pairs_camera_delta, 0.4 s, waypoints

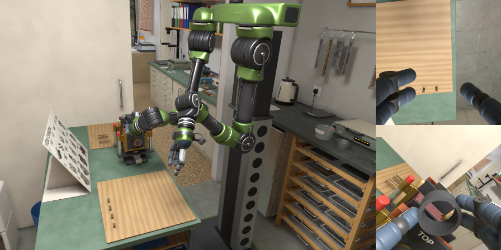R -278 -19 1288, -43 -22 87, 54 -84 5, 39, tips 0 -28 145, 12 27 147, -12 28 147. L -46 150 954, -28 92 26, 22 33 -92, 50, tips 0 34 146, 12 -33 147, -12 -33 147. Base. Camera 1605, 4 -93 -38

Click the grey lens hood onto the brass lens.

R: position x=+34 y=+110 z=+9 rotation rx=+12.2 ry=+1.8 rz=-1.9 grip=-15 thumb thumb_x=+0 thumb_y=+13 thumb_z=-4 index index_x=+0 index_y=-10 index_z=-2 middle middle_x=+0 middle_y=-12 middle_z=-3 | L: rotation rx=+0.0 ry=+0.0 rz=+0.1 grip=-1 index index_x=+0 index_y=+0 index_z=+0 middle middle_x=+0 middle_y=+0 middle_z=+0 | base forward=+0 left=+0 turn_left=+0.0
